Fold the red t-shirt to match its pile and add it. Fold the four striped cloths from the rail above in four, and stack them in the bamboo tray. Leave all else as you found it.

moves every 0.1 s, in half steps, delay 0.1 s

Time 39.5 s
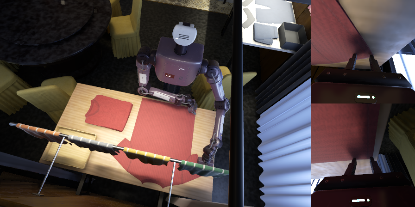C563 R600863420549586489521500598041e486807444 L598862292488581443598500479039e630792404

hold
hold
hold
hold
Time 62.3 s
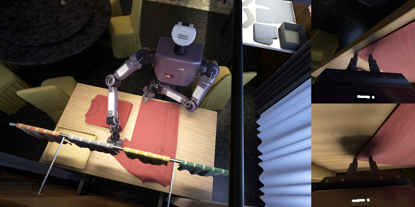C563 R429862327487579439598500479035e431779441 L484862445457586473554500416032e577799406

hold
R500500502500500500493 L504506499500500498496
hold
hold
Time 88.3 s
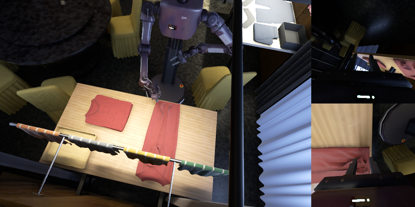C563 R516847440524597495521500598036e485778520 L546828527421559486541535416036e659753504

L487512484489508496500e493506497
L481516477487510495500e491508498
L477522468484510493500e486512493
L473526457480512492500e484516491
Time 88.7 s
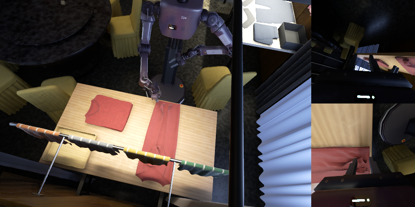C563 R516847440524597495521500598036e485778520 L543831522422561485537526411036e658755503

L468526445478514490500e482516489
L464526434475514487500e477518488
L463526420472514485500e475518489
L465524407472514481500e473520489
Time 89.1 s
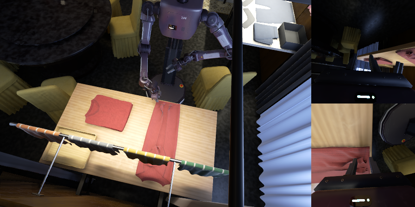C563 R516847440524597495521500598036e485779520 L535838508425564482528506404036e653759501

L466520395471512479500e469522488
L468514384469508480500e465522487
L472508375471506477500e463522487
L481502365472504473500e461524490
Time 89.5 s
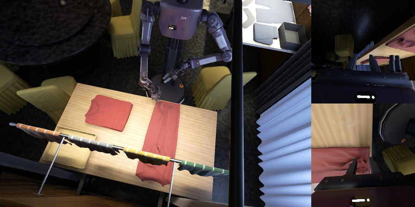C563 R516847440524597495521500598036e485779520 L528842483434570472519480404036e646764499

L490494361476502472500e460522492
L501488363480500471500e458522492
L514482367484498471500e458522492
L525480372488496472500e456520493
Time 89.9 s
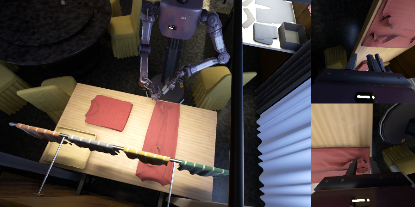C563 R515847440524597495521500598036e485778520 L526841452449577460511460409036e638769497

R501498504 L538480384492496473500e456518495
L547482399499496474500e454518495
L554486415505496474500e452518496
L558492435510498478500e454516497
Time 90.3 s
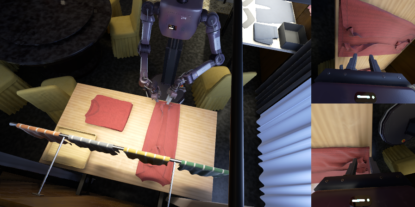C563 R516847440524597495521500598036e485779521 L535837426467584457504455411036e629773496

L560498453514498481500e455514499
L558502472517500484500e457512499
L555508489520504486500e459510500
L551514502520506490500e461508500
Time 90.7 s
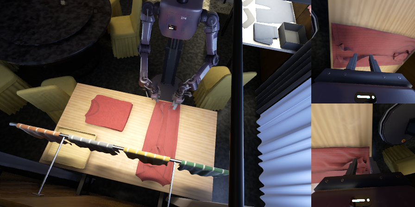C563 R515847440524597495521500598036e485779521 L549837417479592467499466406036e620776496

L544516514521508494500e463506499
L535518521522508496500e465504499
L528518529522510500500e467504499
R498498502 L523518532521510502500e471502500
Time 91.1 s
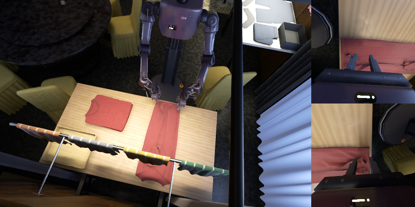C563 R516847440524597495521500598036e485779521 L558842420482597484491483402036e612779498

L515516534517510503500e475502499
L511514534515510503500e479500498
L508512531513510503500e481500498
L503508526511508504500e483498497
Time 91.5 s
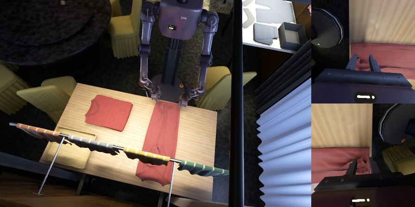C563 R515847440524597495521500598036e485779521 L561846427478598499483495402036e607780499

L502506522507506503500e489498496
L501502516504504501500e493498495
L502500510
hold
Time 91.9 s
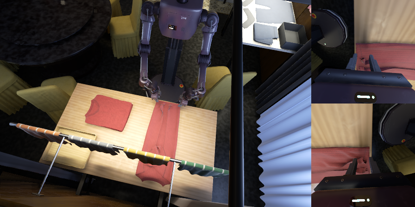C563 R515847440524597495521500598036e485779521 L562847430477597505479500402036e605780499

hold
hold
hold
hold
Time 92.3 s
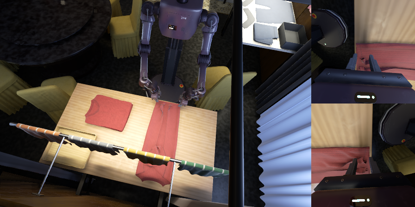C563 R515847440524597495521500598036e485779521 L562847430477597505479500402036e604780499

L500496502
hold
hold
R504510499500500500506 L494510501500500502505
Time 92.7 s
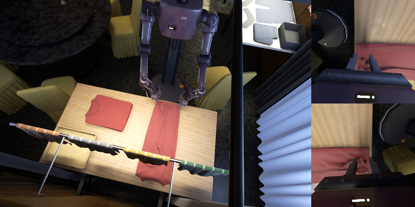C563 R515847440524597495521500598036e485779521 L562847430477597505479500402036e604780499

R509522494500500500511 L489522498500500502511
R509526492 L489526498
R508526490498500500516 L489526498500500500516
R509526492 L489526498
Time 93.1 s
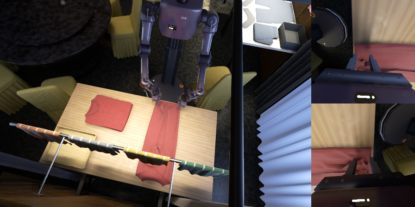C563 R517852438524597495521500598046e485778519 L560852430476597505479500402040e605780499

R509526494 L490524500
R505520497 L492518502
R500514502 L496514503
R499512504 L499512504
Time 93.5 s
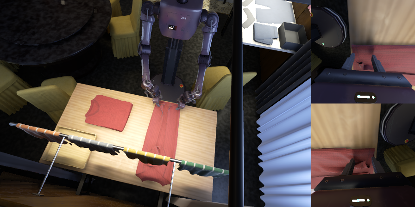C563 R519857437524597495520500598052e485776517 L558857429476597506479501402052e605779497

R499514504 L501512504
R500512502 L500514502
R500512502 L500514502
R500514502 L500512502
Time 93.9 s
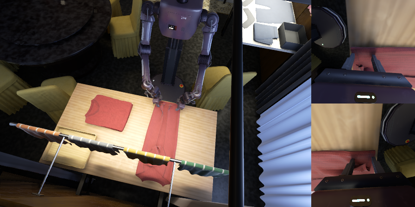C563 R519861437524597495520500598052e485776516 L558861429476597506479500402052e605779497

R500512502 L500512502
R499506504
hold
hold
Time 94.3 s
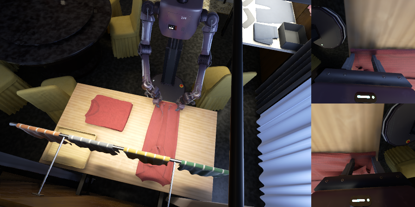C563 R519863437524597495520501598052e486776516 L558862429476597505479500402052e605778497

R498502502
R498502502502500500493 L501502504500500500493
hold
L500502502
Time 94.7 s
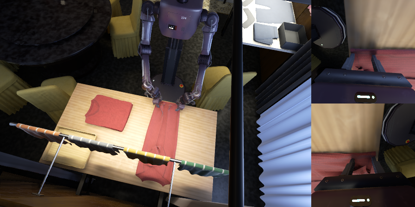C563 R519863437524597495520500598052e486775515 L558863429476597505479500402052e605778497

L500502502500500500504
hold
hold
R499502504500500500496 L501502504500500500496
